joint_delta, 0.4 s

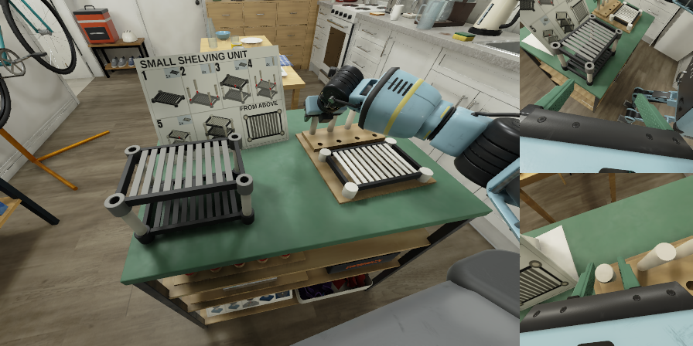R joints 112 46 -78 75 -125 62 45, 742 -379 78, 63 -13 -77, -19 -98 0, 40. L joints 72 62 3 124 -64 94 -17, 399 274 269, 22 -72 -66, -96 -29 -1, 110. Torso joints 336. Base. Head -17 46. Camera 214 -24 437, 66 -20 -72, -29 -96 0

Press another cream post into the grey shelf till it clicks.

R495502501500500494501460 B500500500
